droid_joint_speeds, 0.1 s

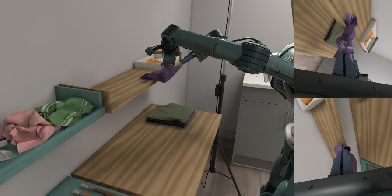R joints 83 19 -61 96 43 -89 -30, 597 -33 1256, 75 15 -64, -65 1 -76, 2. L joints 118 45 -109 69 -36 61 43, 611 201 1294, 34 -69 -64, 32 -55 77, 2. Torso joints 504. Base. Camera 243 1227 1509, 38 -86 -33, -91 -41 1

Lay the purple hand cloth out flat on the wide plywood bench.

[0.14, -0.04, 0.02, -0.15, 0.21, -0.15, -0.23, 0.95, -0.10, 0.09, 0.01, 0.04, 0.21, -0.07, 0.41, 1.00, 0.000, 0.000, 0.000, 0.00]
